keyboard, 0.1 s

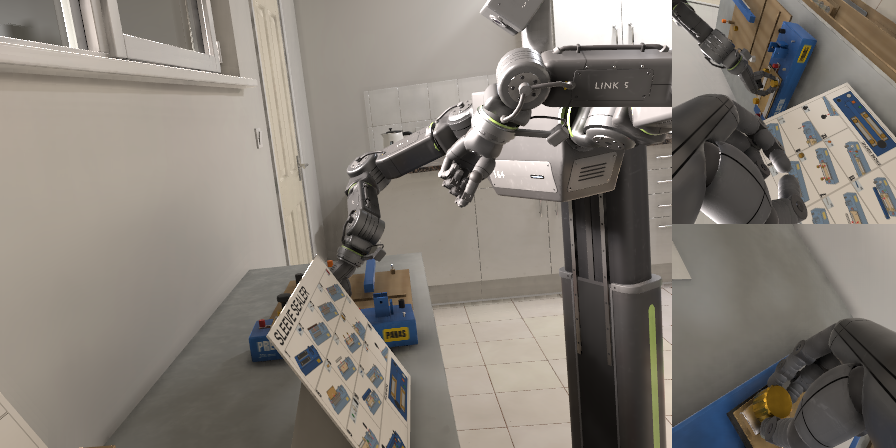R -54 449 1342, 0 100 0, -93 0 -37, 18, tips 9 24 104, 19 56 106, 3 54 105, -9 36 47, -19 35 43. L 162 167 920, -53 82 -22, 9 -21 -97, 0, tips 15 -31 91, 16 -48 92, 6 -37 62, -8 -34 56, -18 -33 50. Base. Camera 535, -2 18 98, 99 13 0

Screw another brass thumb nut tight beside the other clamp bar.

R> z2 thumb 0 -1 0 index 0 2 0 middle 0 1 0
